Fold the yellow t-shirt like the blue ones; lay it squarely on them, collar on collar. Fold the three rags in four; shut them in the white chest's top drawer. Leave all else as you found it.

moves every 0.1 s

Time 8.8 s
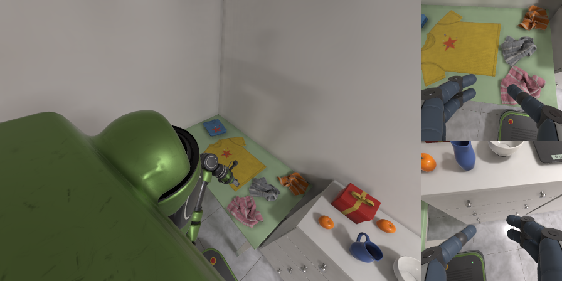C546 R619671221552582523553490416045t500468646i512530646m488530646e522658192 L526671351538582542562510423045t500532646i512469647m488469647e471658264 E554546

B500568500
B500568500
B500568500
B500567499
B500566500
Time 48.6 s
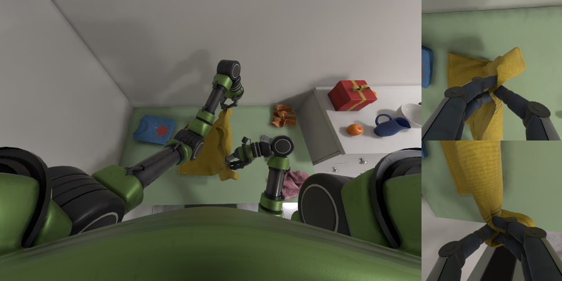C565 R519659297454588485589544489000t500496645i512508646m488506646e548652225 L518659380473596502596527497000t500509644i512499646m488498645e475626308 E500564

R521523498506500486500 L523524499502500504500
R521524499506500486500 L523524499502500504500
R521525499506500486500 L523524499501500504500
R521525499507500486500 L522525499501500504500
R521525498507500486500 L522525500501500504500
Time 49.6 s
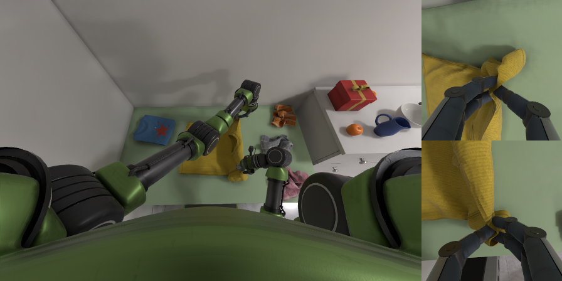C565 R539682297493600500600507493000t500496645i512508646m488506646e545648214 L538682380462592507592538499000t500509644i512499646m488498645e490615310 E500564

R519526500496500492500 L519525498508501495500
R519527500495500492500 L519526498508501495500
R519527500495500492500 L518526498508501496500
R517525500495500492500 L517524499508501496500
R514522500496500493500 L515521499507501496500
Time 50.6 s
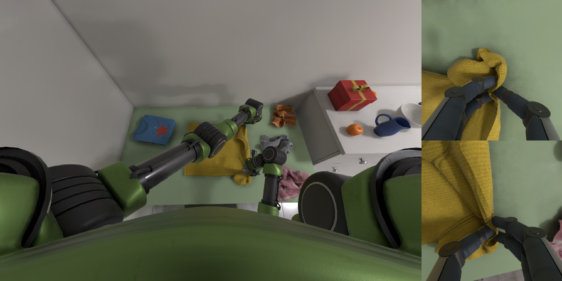C565 R552699298510599490599489493000t500496645i512508646m488506646e545650218 L551699380472593523596529502000t500509644i512499646m488498645e495613307 E500564

L499499499
hold
hold
hold
R498500499 L498499499
L498499500
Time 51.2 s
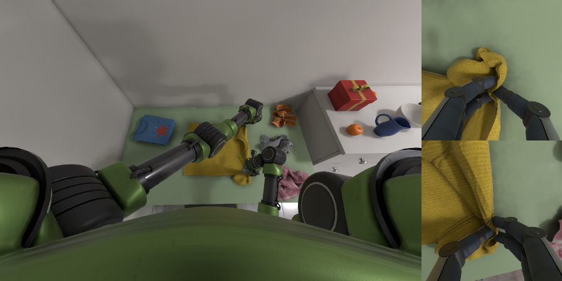C565 R552699298511599490599488493000t500496645i512508646m488506646e545650218 L551699380472593523596529502000t500509644i512499646m488498645e495613307 E500564

hold
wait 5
Rt500530479i500476487m500476486 Lt500470481m500522487
Rt500519487i500485492m500485491 Lt500480488i500514491m500512492
Rt500496497i500503498m500504498 Lt500500498i500493498m500492499
Rt500480501i500516501m500518501 Lt500516501i500479500m500479501
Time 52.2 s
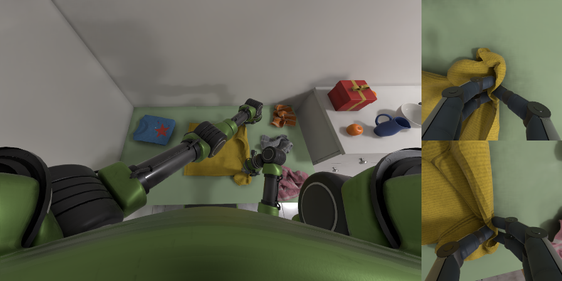C565 R552699298511599490599488493000t500495644i512508645m488506645e545650218 L551699381472593523596529502000t500508643i512497646m488496645e495612307 E500564

Rt500476502i500519502m500521502 Lt500520502i500476501m500477502
Rt500479503i500517502m500518502 Lt500519502i500479501m500480502
Rt500491501i500507501m500508501 Lt500508501i500490501m500491501
Rt500498500i500502500m500502500 Lt500501500i500497500m500498500
Rt500501500 Li500501500
Li500501500
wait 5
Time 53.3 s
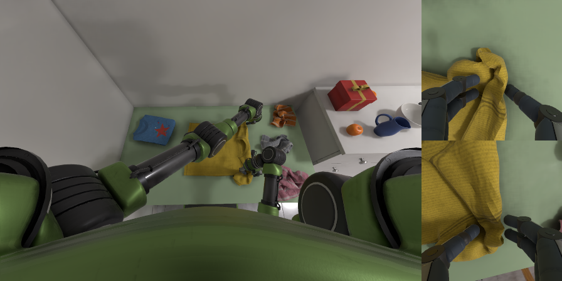C565 R552699298511599489599488493036t500473646i512526647m488526647e545650218 L551699381472593523596529502036t500527645i512474647m488474647e495612307 E500564

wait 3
R500492500 L500491498
R501484500 L501483498
R502474499 L502474498
R503468499501501500500 L501467499499500500500
R503467501503506499500 L498462498493499499500
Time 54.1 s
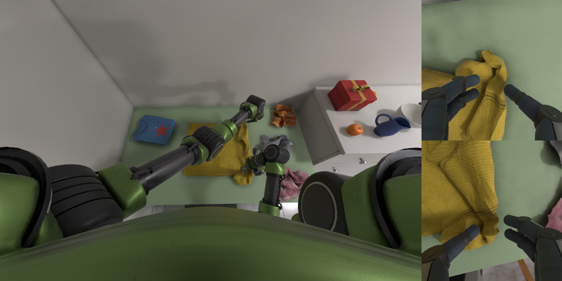C565 R553692298511599490599489493036t500473646i512526647m488526647e545650219 L552691380472593523596529502036t500527645i512474647m488474647e493617305 E500564

R502469504504511497500 L493461498487497497500
R501473507506514496500 L487463497483496496500
R501477509506515496500 L481468496482496496500
R501482508505513496500 L477476495486495496500
R502487507504511496500 L474482496490494496500
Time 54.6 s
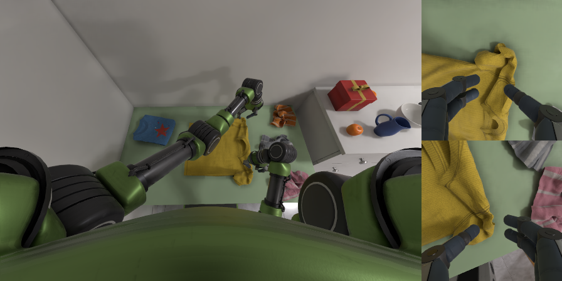C565 R554680301514599495595485473036t500473646i512526647m488526647e545650219 L547677379476597501597524501036t500527645i512474647m488474647e489615310 E500564

R505490506502510496500 L468487496495493496500
R508492505501509497500 L462489496498492496500
R510493505501508497500 L455490497500492496500
R511494505501508497500 L450491497500492496500
R512494505501508497500 L445492497500492496500
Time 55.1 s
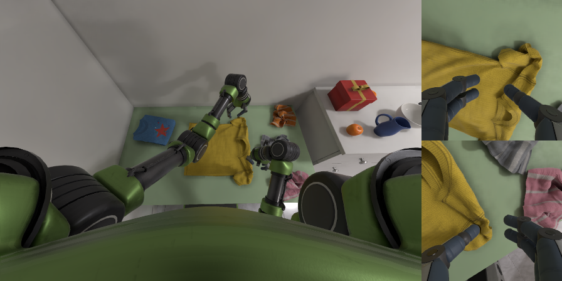C565 R558677304518598495590481460036t500473646i512526647m488526647e546651221 L530672377484599495598517512036t500527645i512474647m488474647e477628306 E500564

R514494505500508497500 L441493497500492497500
R515495505500507497500 L438494497500492497500
R516495505501507497500 L437494497500492497500
R516496505501508496500 L436495497500492496500
R516496505501508496500 L436495496500493496500
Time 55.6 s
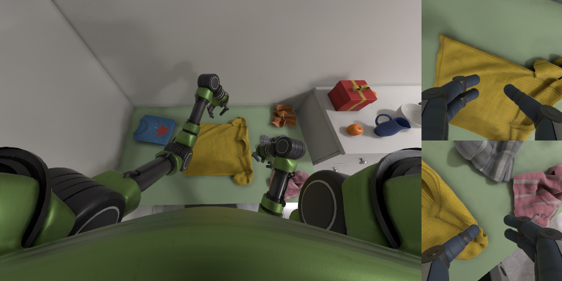C565 R565675306522597493583478449036t500473646i512526647m488526647e545652226 L503669376490599493596511524036t500527645i512474647m488474647e461638299 E500564

R515496505500508497500 L437497496500493497500
R515496505500507497500 L439498496501492497500
R515496506501506498500 L442499496501491498500
R515496507503505500500 L444499495501490498500
R515496507504503502500 L446499494501489499500
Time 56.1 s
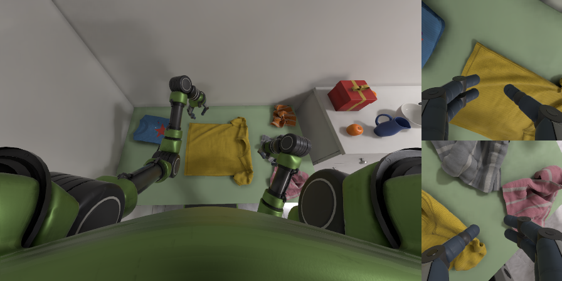C565 R572673309524597492577476441036t500473646i512526647m488526647e545653231 L479668375496600494594506535036t500527645i512474647m488474647e449644293 E500564

R514497507505502503500 L446500493501488500500
R514497507505501503500 L447500491501488501500
R514497508505501503500 L447501490501488501500
R514497508505501503500 L447501489501488500500
R515497508505501503500 L447502488501488500500
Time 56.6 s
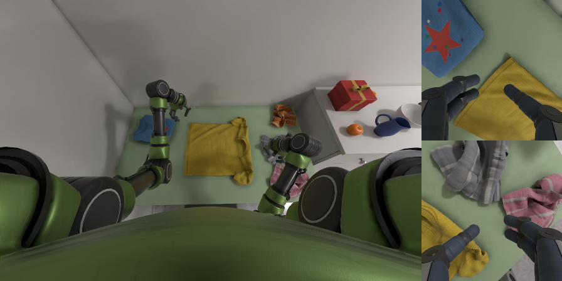C565 R579672313519598499576485437036t500473646i512526647m488526647e545654236 L452669371498600495585504553036t500527645i512474647m488474647e441648286 E500564

R515497509505501503500 L447502487501488500500
R515497509505501503500 L448503487501488501500
R513498508505501503500 L452503488501489501500
R512498507505501503500 L458503489502490501500
R509498506 L467503491501492500500
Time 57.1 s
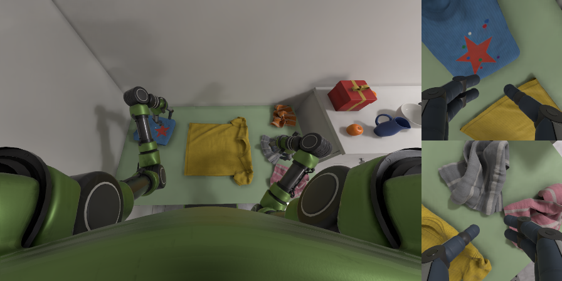C565 R585671318514599506576493435036t500473646i512526647m488526647e546655240 L430670366499600497574503567036t500527645i512474647m488474647e435650280 E500564

R507499504502501502500 L476502493501494500500
R504499502 L486501495
hold
hold
hold
hold
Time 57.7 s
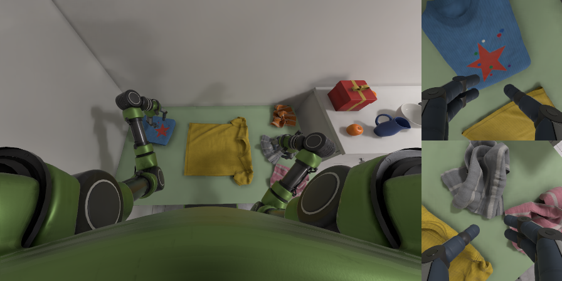C565 R587671319512599508575496434036t500473646i512526647m488526647e547655242 L424671365499600498570502571036t500527645i512474647m488474647e434650278 E500564

hold
L501499499
R501500499 L502499499
hold
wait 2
R496500503500498500500t500503500i500497500m500497500 L505501498500499500500t500505500i500495500m500496500
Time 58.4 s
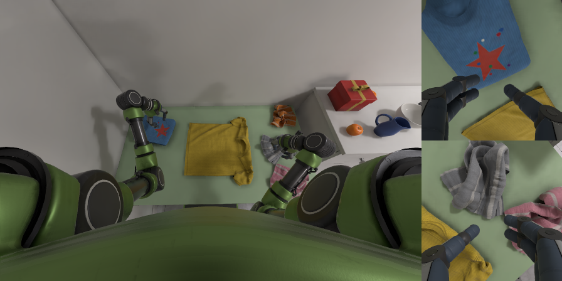C565 R587671319512599508575496434036t500473646i512526647m488526647e547655242 L424671365499600497570503571036t500527645i512474647m488474647e434650278 E500564

R492501507500495500500t500506498i500496499m500495499 L512504496499497500500t500513500i500487500m500487500
R486502512499492501500t500502500i500497500m500498500 L522507492499495500500t500521500i500479500m500480500
R481504516499489502500i500499500m500499500 L530509489499493500500t500523500i500477500m500477500
R475506520498486502500 L536512486499492500500
R470508522498484502500 L540515484499491500500
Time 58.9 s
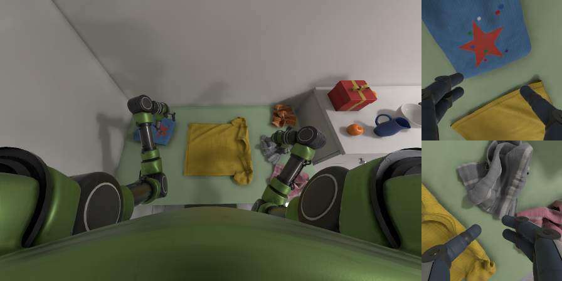C565 R579673326510599507585496447030t500476646i512523646m488523647e550655245 L436675361499600496563504577086t500552646i512449647m488449647e438652272 E500564

R466510522498483503500 L541518481499490500500
R464512522498482503500 L540519479500491500500
R462514519497482503500 L538520477501491500500
R460516518497482503500 L536520476501492500500
R459518515497483503500 L534521476502492500500
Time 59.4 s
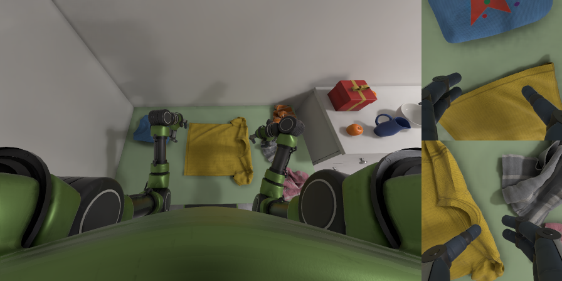C565 R562679335504600504596497472031t500476646i512523646m488523647e553655251 L453684351499600495552504585089t500554645i512448647m488448647e442655258 E500564

R459519513498483503500 L532521476503493499500
R461519510498485502500 L528521477503494499500
R465518508498486502500 L523518479503495499500
R472514505498490502500 L517514483
R480510503499492501500 L512510488502498499500
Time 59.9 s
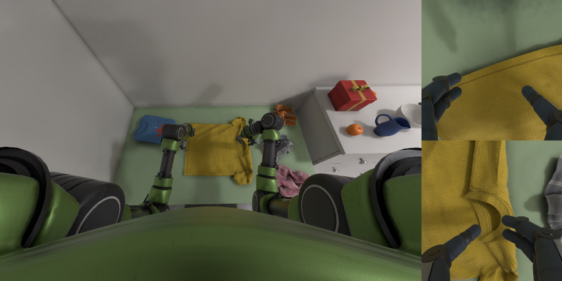C564 R547687340501600501600499492031t500476646i512523646m488523647e553655255 L464692343500600499545501589089t500554645i512448647m488448647e441655245 E500564

R489506501 L507506493
hold
hold
R500499499500500501500
hold
